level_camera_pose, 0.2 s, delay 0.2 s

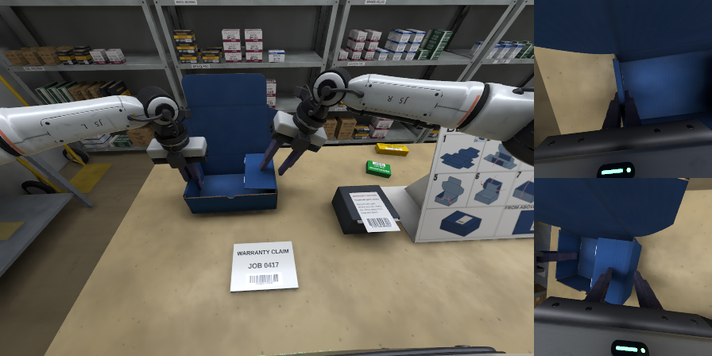R 16 355 388, -42 90 10, 91 40 11, 50. L -221 413 373, -1 100 7, 100 0 7, 9. Base. Camera 449, 0 71 70, 100 0 0
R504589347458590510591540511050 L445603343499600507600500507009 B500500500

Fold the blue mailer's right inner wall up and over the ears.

R501596347476596512597523509050 L445604343499600507600500508001
